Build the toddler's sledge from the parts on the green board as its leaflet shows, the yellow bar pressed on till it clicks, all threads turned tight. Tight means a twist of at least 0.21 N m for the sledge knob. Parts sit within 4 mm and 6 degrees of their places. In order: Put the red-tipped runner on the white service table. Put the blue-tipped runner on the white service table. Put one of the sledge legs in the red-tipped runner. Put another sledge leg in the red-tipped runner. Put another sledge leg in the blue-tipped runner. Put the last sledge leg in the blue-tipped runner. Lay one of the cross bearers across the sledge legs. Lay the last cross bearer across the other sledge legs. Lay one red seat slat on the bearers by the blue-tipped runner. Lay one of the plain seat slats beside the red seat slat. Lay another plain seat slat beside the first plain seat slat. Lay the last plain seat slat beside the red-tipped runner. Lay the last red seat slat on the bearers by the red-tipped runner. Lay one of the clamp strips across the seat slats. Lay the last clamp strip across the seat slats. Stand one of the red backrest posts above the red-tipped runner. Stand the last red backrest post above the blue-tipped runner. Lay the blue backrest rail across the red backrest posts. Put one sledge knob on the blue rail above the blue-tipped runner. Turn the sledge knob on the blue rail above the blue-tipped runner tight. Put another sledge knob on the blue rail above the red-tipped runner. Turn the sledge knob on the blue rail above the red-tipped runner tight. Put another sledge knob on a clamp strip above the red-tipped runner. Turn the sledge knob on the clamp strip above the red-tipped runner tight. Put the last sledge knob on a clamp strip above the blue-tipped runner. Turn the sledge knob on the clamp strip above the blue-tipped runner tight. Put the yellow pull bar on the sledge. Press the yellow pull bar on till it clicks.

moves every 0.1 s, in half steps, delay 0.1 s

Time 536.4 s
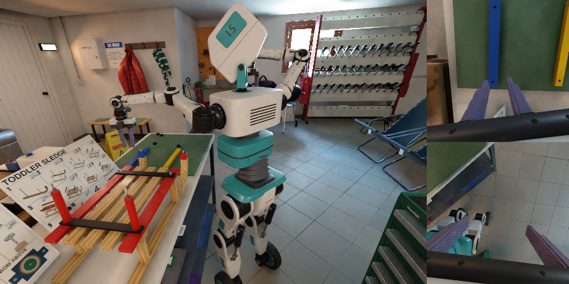C523 R557561582500600500581500559128e627506557 L371617516501600502600499498038e446545511

L489570558497522503500
L494562528500510502500
L496534509502504501500
L496510501
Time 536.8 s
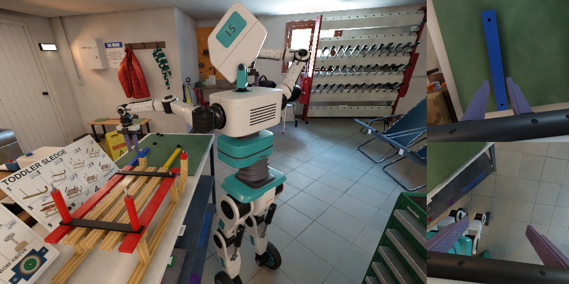C523 R557561582500600500581500559128e627506557 L369632527501600499599499483038e442555510

hold
hold
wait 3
L500498500
hold
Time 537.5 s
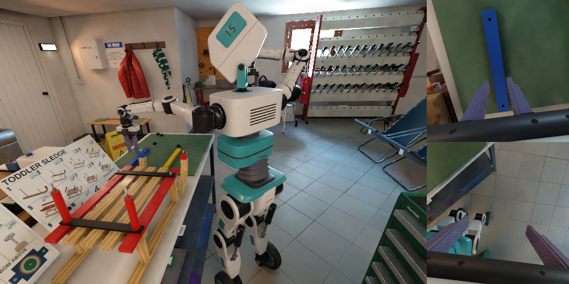C523 R557561582500600500581500559128e627506557 L369632527500600500598500483038e442556510

hold
hold
L502520500
L504540499
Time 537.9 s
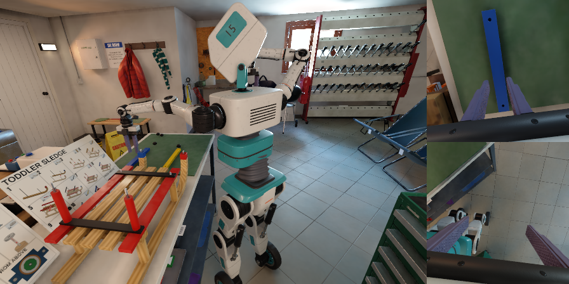C523 R557561582500600500581500559128e627506557 L369632527500600500599500483038e442556510

L503544497
L501536498
L500530500
L500528502
